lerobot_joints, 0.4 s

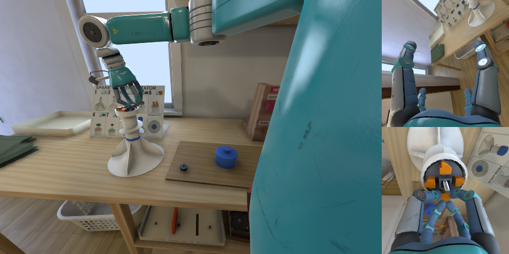R joints 77 51 -72 71 -100 98 -50, 547 -346 243, -7 -25 -96, -8 -96 26, 14, tips 0 -18 122, 18 0 122, 0 10 118, -8 0 118. L joints 0 100 22 143 -94 37 -69, 382 254 457, 70 -53 -48, -66 -73 -15, 126, tips 0 73 123, 73 0 123, 0 -73 123, -73 0 123. Torso joints 543. Base. Head -57 26. Camera 127 -77 369, 50 -75 -43, -83 -55 0
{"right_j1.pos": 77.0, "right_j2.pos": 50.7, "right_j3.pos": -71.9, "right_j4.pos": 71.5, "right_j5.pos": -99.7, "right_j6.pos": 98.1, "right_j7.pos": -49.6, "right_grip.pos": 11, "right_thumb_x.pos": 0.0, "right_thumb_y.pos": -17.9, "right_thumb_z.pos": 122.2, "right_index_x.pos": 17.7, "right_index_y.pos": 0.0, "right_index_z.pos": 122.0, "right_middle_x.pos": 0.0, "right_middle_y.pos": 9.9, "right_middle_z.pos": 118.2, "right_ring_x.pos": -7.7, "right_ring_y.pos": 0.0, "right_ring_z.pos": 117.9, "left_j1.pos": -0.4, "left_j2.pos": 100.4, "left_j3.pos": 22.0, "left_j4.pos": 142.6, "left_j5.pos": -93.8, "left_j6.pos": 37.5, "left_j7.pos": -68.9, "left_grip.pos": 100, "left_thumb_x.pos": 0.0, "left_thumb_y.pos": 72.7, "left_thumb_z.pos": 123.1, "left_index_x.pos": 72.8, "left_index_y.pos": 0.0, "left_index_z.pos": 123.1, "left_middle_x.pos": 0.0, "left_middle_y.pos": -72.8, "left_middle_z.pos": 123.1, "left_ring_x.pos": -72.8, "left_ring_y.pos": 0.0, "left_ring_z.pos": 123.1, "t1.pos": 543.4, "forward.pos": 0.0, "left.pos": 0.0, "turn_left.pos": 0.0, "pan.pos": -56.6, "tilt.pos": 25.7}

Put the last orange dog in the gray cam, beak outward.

{"right_j1.pos": 73.6, "right_j2.pos": 54.8, "right_j3.pos": -68.3, "right_j4.pos": 75.0, "right_j5.pos": -96.9, "right_j6.pos": 92.5, "right_j7.pos": -50.5, "right_grip.pos": 0, "right_thumb_x.pos": 0.0, "right_thumb_y.pos": -12.5, "right_thumb_z.pos": 120.2, "right_index_x.pos": 10.2, "right_index_y.pos": -3.0, "right_index_z.pos": 119.0, "right_middle_x.pos": 0.0, "right_middle_y.pos": 10.1, "right_middle_z.pos": 118.8, "right_ring_x.pos": -8.8, "right_ring_y.pos": 0.0, "right_ring_z.pos": 118.4, "left_j1.pos": -0.4, "left_j2.pos": 100.5, "left_j3.pos": 22.0, "left_j4.pos": 142.6, "left_j5.pos": -93.8, "left_j6.pos": 37.4, "left_j7.pos": -68.8, "left_grip.pos": 100, "left_thumb_x.pos": 0.0, "left_thumb_y.pos": 72.7, "left_thumb_z.pos": 123.1, "left_index_x.pos": 72.8, "left_index_y.pos": 0.0, "left_index_z.pos": 123.1, "left_middle_x.pos": 0.0, "left_middle_y.pos": -72.8, "left_middle_z.pos": 123.1, "left_ring_x.pos": -72.8, "left_ring_y.pos": 0.0, "left_ring_z.pos": 123.1, "t1.pos": 543.4, "forward.pos": 0.0, "left.pos": 0.0, "turn_left.pos": 0.0, "pan.pos": -56.5, "tilt.pos": 25.7}
